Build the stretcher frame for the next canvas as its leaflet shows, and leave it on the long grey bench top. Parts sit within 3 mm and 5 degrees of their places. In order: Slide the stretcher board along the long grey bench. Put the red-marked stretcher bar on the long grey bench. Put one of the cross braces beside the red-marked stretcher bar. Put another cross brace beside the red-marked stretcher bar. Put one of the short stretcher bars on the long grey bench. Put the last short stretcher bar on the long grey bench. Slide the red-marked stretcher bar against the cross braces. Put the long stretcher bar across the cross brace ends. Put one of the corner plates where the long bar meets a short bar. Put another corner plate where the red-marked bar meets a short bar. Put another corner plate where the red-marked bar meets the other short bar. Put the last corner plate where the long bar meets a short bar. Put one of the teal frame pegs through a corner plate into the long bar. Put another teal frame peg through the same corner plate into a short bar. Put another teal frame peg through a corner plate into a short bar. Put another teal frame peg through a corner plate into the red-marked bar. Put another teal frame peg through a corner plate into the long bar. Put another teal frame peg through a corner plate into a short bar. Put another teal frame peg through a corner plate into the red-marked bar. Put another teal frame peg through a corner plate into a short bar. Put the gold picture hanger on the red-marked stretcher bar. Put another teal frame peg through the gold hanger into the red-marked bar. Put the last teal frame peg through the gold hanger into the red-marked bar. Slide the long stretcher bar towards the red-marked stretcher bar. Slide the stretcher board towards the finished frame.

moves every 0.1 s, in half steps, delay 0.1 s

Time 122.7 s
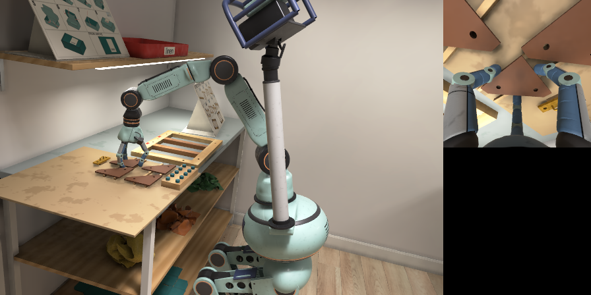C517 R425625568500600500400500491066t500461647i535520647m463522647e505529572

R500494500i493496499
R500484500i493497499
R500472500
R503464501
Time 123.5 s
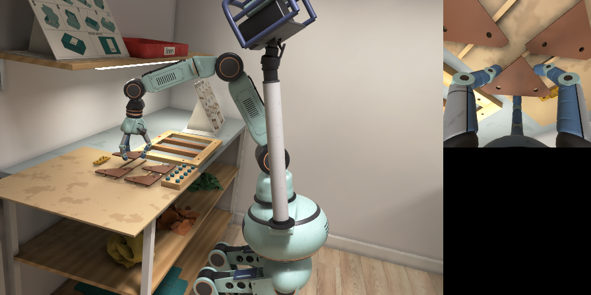C517 R428616569500600500400500491065t500461646i535520647m463522647e510525573

R586490536
R592496538
R595498540
R595498539501498497500
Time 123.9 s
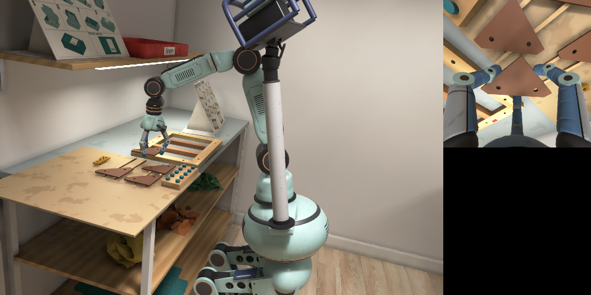C517 R446614576499600499400499491065t500461646i535520647m463522647e526517575

R595500539
R593500540
R589502537
R584506535
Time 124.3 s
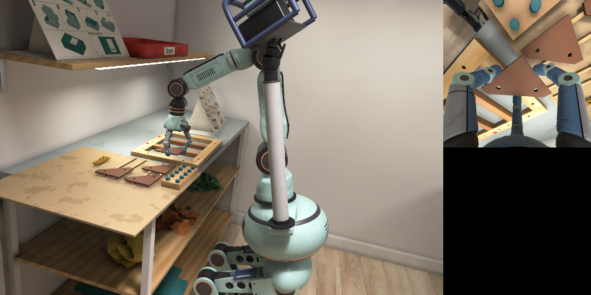C517 R467614585500600500400500490065t500461646i535520647m463522647e544512574

R569512529502498499500
R551520521
R528524510
R509522504
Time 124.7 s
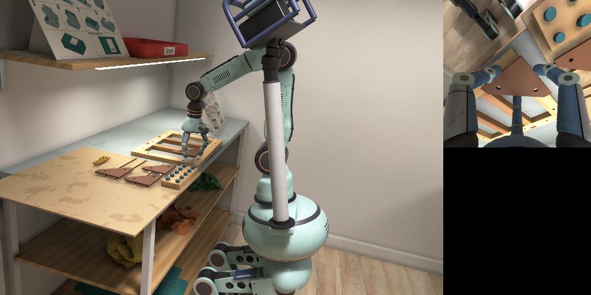C517 R482617591499600500401499489065t500461646i535520647m463522647e555511570

R500516500
R500510500
R498504501
R498502501
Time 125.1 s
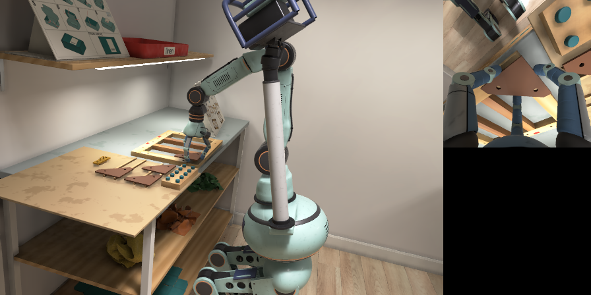C517 R483620591500600500401500489065t500461646i535520647m463522647e553511570

hold
hold
Ri492497498m509496498
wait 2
R504508503500502500500
R507516505
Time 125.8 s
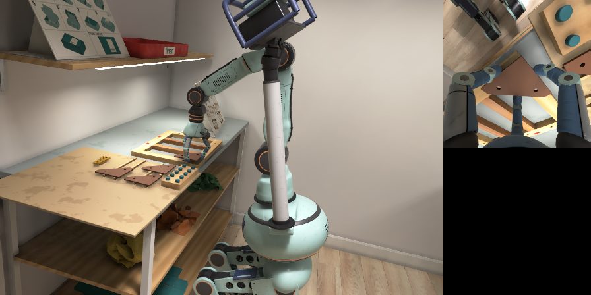C517 R483621591500600500401500489065t500461646i535520646m463522646e553511570

R507516505
R506514503
R503510501
R500506500
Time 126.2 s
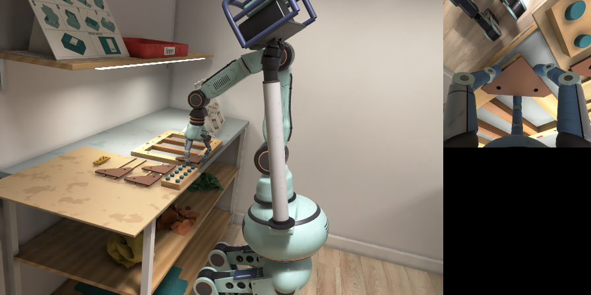C517 R485624592500600500400500490065t500461646i535520646m463522646e552511570

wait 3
Rt500502499i496499499m504498499
Rt500499500i499500500m501500500
Rt500498500i502501500m498501500
Rt500496500i504502500m497502500
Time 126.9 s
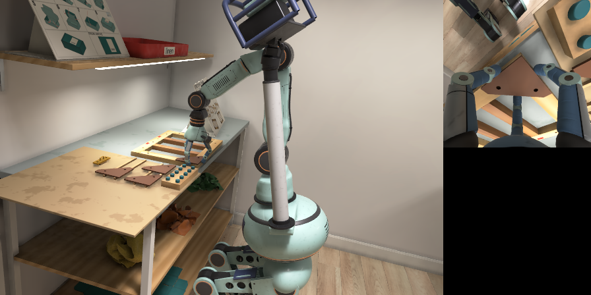C517 R485625592500600500400500490067t500460646i535520646m462522646e551511571

Rt500488500i509505500m491505500
Rt500487500i511506500m490506500
Ri508505500m494503500
hold
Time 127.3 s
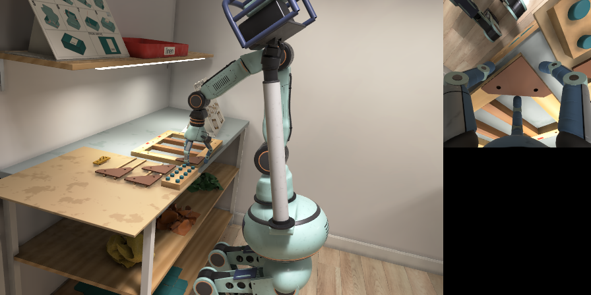C517 R485625592500600500400500490089t500448646i545526647m454527647e551511571

hold
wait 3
R500490500
R500472500
R496460493
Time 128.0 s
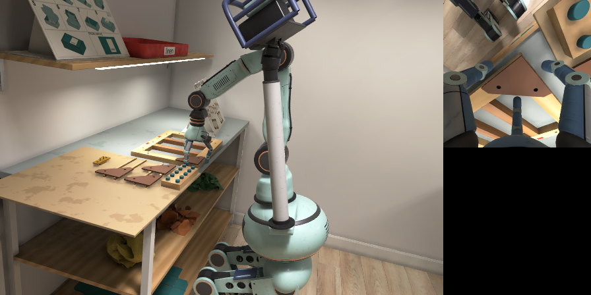C517 R485624592500600500400500490093t500446646i547527646m453527647e552511570

R488460481
R474466464
R462474443500498500500
R454482429498496501500
